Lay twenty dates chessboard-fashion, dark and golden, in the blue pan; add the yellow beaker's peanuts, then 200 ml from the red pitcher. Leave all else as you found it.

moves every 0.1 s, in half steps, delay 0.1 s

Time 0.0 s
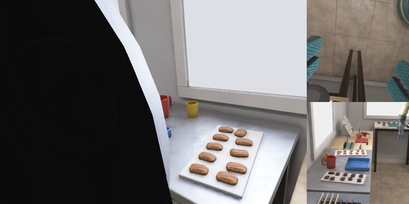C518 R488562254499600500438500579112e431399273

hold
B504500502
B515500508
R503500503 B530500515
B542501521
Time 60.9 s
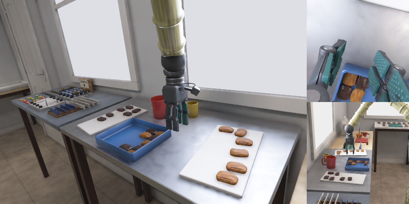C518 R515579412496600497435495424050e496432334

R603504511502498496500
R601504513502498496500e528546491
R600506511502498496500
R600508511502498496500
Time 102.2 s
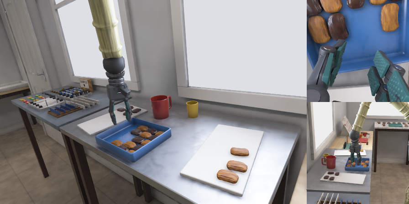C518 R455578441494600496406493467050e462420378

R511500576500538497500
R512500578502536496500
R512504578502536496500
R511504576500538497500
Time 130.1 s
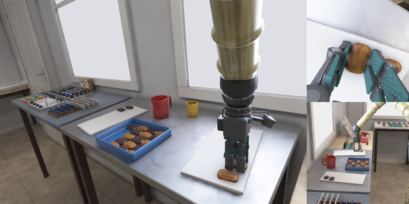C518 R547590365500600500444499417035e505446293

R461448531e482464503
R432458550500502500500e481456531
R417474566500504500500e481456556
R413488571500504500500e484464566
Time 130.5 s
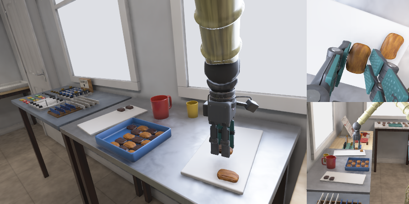C518 R537581373500600500444500417035e501438295

R413494567500504500500e485468571
R413498564498504501500e483470575
R413498567500504503500e481474579
R412500570501504502500e479476580
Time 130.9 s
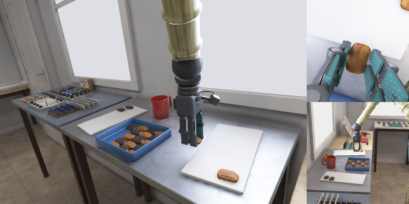C518 R518580388500600500441500419035e497430311

R414498568500504500500e478478581
R414498566500504500500
R414500568501504502500
R413502567501504502500
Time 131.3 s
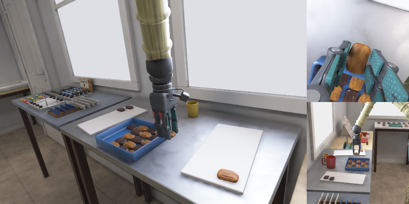C518 R500580403501600500438500421035e491425330

R413500567501504502500
R414498568501504502500e461490578
R414500568501504502500e461494578
R414502566500504500500e458494578
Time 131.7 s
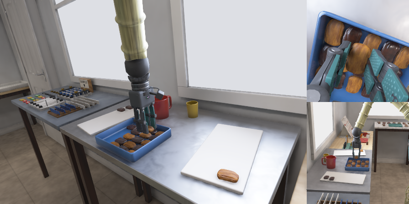C518 R481580418500600500436500423035e482421349

R414502566500504500500e452496577
R414502566501504502500
R425500560501504502500
R437502549
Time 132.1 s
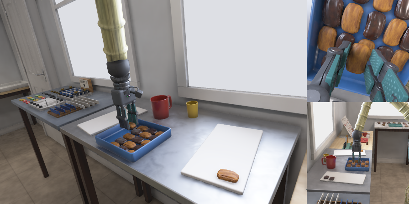C518 R462580432500600500433500425035e471420367

R454508536501502502500
R472510523501504502500
R487506509
hold
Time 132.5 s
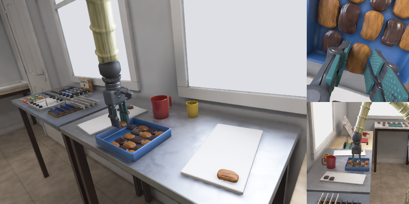C518 R453582439500600500432500427035e465421377

hold
hold
hold
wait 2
R502498499
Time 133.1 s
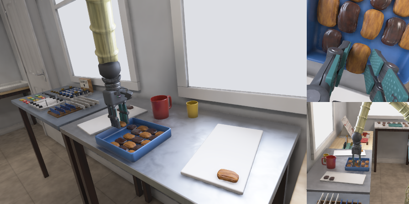C518 R453582439500600500432500427035e465421377

hold
hold
hold
R500528500
R500552500
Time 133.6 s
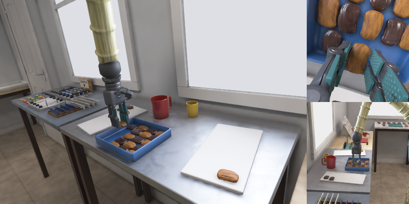C518 R453582439500600500432500427035e465421377

R500546503
R505526506
R516508515
R523502525
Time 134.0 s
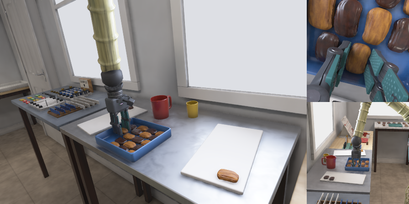C518 R454591440500600500432500427035e465426383

R518496521504500495500
R510492510508500491500
R502492506512500489500
R503496508513500488500e435474533
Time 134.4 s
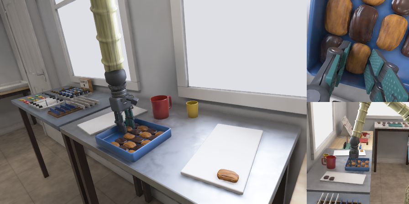C518 R458591443503600503432504427035e463426385

R505500506e456484525
R504502502502500499504e483496510
Re497500502
hold
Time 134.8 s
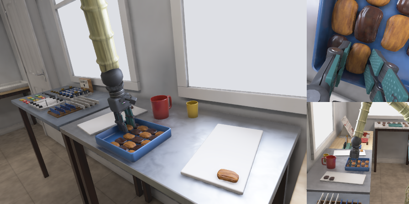C518 R459590445508599509432512427037e454423390

hold
R498500501
hold
hold
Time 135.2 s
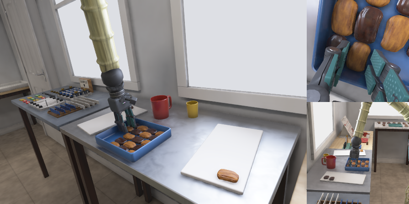C518 R459590445508599509432512427039e453423390

R498464501e509478468
R499432506e519462444
R498438524e524478455
R494468549498502501511e527508485
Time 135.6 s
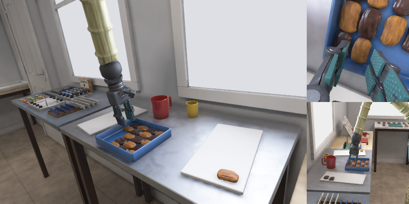C518 R458581446508599509432512427039e455419384

R495490578495504504500e524532512
R493496595495504504500e519542529
R491498596498504504500
R491498596500504503500
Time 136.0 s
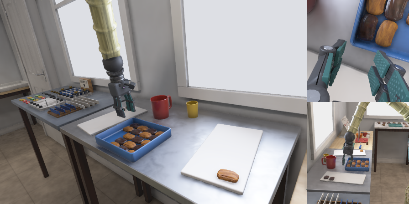C518 R457578463506600506430508429050e460424385

R492502598498504501500
R491504599497502502500
R491506599498502504500
R491506596500504503500
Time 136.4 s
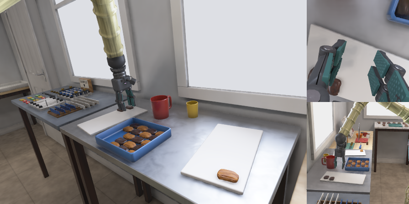C518 R455579485504600503428505430050e461435395

R493508595500504503500
R491510596500504503500
R493514585498504501500
R494516569498502501500
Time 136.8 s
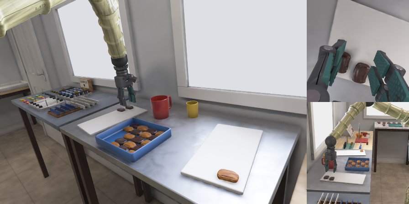C518 R453581505501600501426502433050e458449406

R497518547500502503500
R499518526
R498510511
R500502503
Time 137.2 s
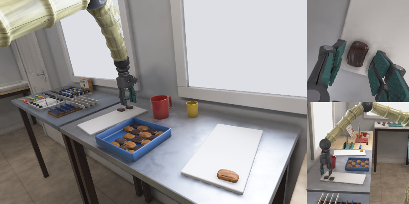C518 R453585514500600500425499434050e455460414

hold
hold
R504510505500506500500
R506518508500510500500e503522508
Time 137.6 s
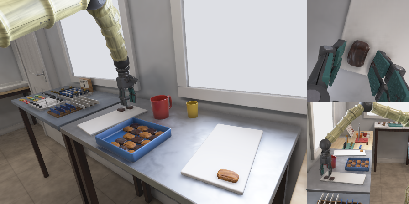C518 R453585515500600500425500434050e455460414

R504520505
R503516500
hold
hold
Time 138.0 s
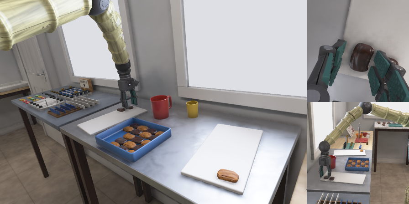C518 R454589516500600500422500437050e455464415

R496500498
R494500495
R491498492
R490498493
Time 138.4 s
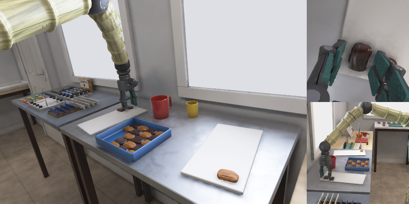C518 R453589515500600500422500437050e455463415

R494500495
R500500500
R508500504
R512500509
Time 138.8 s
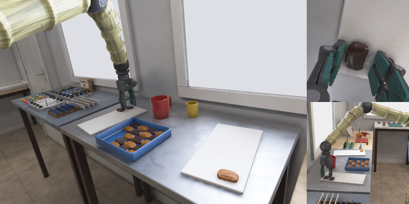C518 R452588514500600500422500437050e455462415

hold
R498502501
R497506500
R500510500
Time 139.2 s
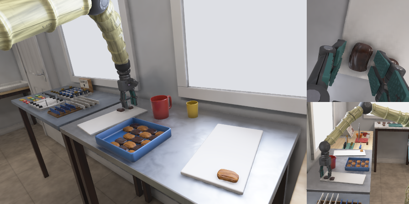C518 R453589515500600500422500437050e455464415

R500510500
R500508500
hold
hold
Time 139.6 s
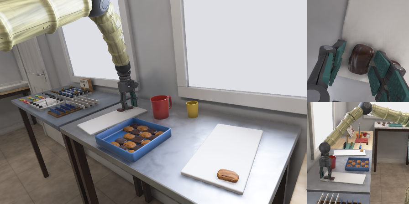C518 R453591515500600500422500437050e455465416

R500500500500500500483
hold
hold
R500500500
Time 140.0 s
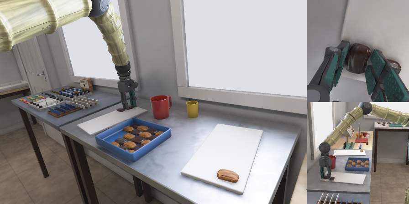C518 R453591515500600500422500437036e455465416

hold
hold
R499478496
R498454487
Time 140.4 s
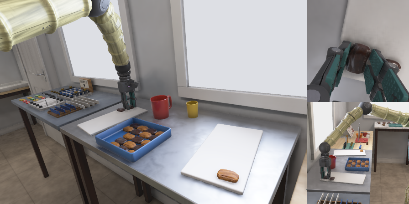C518 R453591515500600500422500437035e455465416

R495444456500498500500
R489454424498496501500
R487470405497496502500
R485486399497496502500e527440445
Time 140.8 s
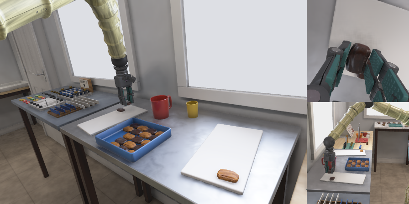C518 R452580504500600500424500436035e457452409

R485496399497496502500e527448448
R486500396497496502500
R486500396495496504500
R484500397495494504500
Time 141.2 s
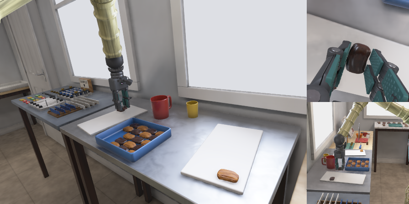C518 R449579481499600498425498433035e461439397

R486502396497494502500
R486502396497496502500
R484502397497496502500
R485502399497496502500e511468455
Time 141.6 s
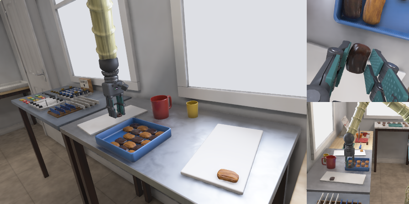C518 R446579459497600497428496431035e463429387

R485502399497496502500
R487504398497496502500
R488502409497496502500
R489504424497496502500
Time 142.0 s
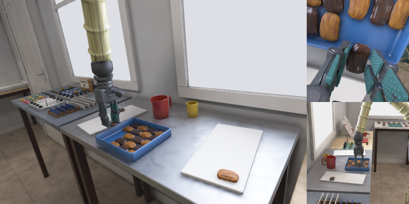C518 R443580436495600496430494429035e464421378

R491508447497496502500
R496510468
R499506486
R499502496498498501500
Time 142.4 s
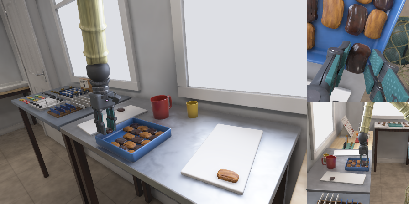C518 R441582426494600494432492427035e464418375

hold
hold
R498526501
R498548501
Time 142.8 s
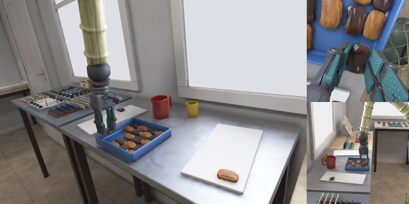C518 R441582426494600494432491427035e465419374

R498546501
R501530502
R499514498
R499506498500500500504
